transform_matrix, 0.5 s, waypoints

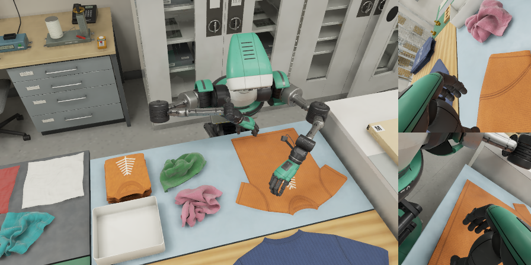R 324 -31 880, -11 0 -99, 0 100 0, 58, tips 16 15 124, 21 91 126, 4 85 125, -12 88 122, -28 89 109. L 705 12 912, 20 4 -98, -34 94 -3, 63, tips 15 -9 124, 21 -86 125, 4 -87 125, -12 -87 121, -27 -88 109. Base. Camera 1444 -477 2077, -69 13 -71, 19 98 -1
right matrix: -0.994 -0.001 -0.109 0.324 -0.002 1.000 0.003 -0.031 0.109 0.003 -0.994 0.880; gripper: 0.058; thumb: 0.016 0.015 0.124; index: 0.021 0.091 0.126; middle: 0.004 0.085 0.125; ring: -0.012 0.088 0.122; little: -0.028 0.089 0.109
left matrix: -0.918 -0.340 0.203 0.705 -0.340 0.940 0.039 0.012 -0.204 -0.033 -0.978 0.912; gripper: 0.063; thumb: 0.015 -0.009 0.124; index: 0.021 -0.086 0.125; middle: 0.004 -0.087 0.125; ring: -0.012 -0.087 0.121; little: -0.027 -0.088 0.109
base: 0.000 0.000 0.000

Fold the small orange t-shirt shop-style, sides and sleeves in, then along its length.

right matrix: -0.993 -0.052 -0.104 0.320 -0.052 0.999 -0.001 -0.013 0.104 0.004 -0.995 0.865; gripper: 0.057; thumb: 0.015 0.011 0.125; index: 0.022 0.083 0.125; middle: 0.004 0.082 0.125; ring: -0.012 0.084 0.122; little: -0.028 0.084 0.109
left matrix: -0.968 -0.078 0.240 0.734 -0.076 0.997 0.016 0.014 -0.240 -0.002 -0.971 0.866; gripper: 0.056; thumb: 0.015 -0.011 0.124; index: 0.022 -0.083 0.125; middle: 0.004 -0.082 0.125; ring: -0.012 -0.083 0.121; little: -0.028 -0.085 0.110
